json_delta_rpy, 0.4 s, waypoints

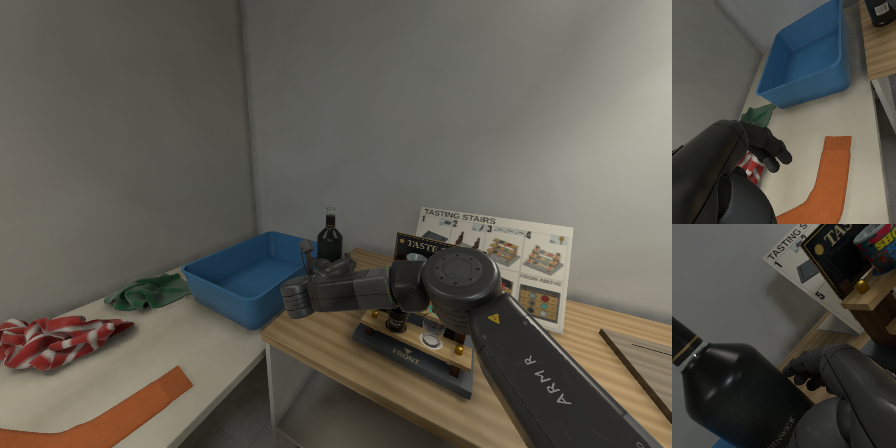R 738 -199 139, 98 -7 -17, -7 -100 0, 94, tips 15 -8 124, 21 101 125, 4 101 125, -12 102 121, -28 101 104. L 401 298 234, 9 -3 -100, -96 26 -9, 60, tips 15 -9 124, 24 -84 125, 6 -84 125, -10 -41 66, -22 -39 60. Base. Head -17 11. Camera 152 -26 455, 90 -29 -32, -29 -96 4

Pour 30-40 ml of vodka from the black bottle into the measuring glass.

{"right": {"position": {"x": 25.8, "y": -2.1, "z": -11.9}, "rotation": {"roll": 0.0, "pitch": 0.1, "yaw": 0.1}, "thumb": {"thumb_x": 0.0, "thumb_y": -0.4, "thumb_z": -0.4}, "index": {"index_x": 0.1, "index_y": 0.0, "index_z": 0.0}, "middle": {"middle_x": 0.0, "middle_y": -0.2, "middle_z": 0.0}, "ring": {"ring_x": -0.1, "ring_y": 0.0, "ring_z": 0.0}, "little": {"little_x": 0.4, "little_y": 0.4, "little_z": 0.1}}, "left": {"position": {"x": 0.1, "y": 0.0, "z": 0.0}, "grip": 0.63, "thumb": {"thumb_x": 0.0, "thumb_y": -0.1, "thumb_z": 0.0}, "index": {"index_x": 0.0, "index_y": -0.2, "index_z": 0.0}, "middle": {"middle_x": 0.0, "middle_y": -0.1, "middle_z": 0.0}, "ring": {"ring_x": 0.0, "ring_y": -0.1, "ring_z": -0.5}, "little": {"little_x": 0.2, "little_y": 0.1, "little_z": 0.0}}}
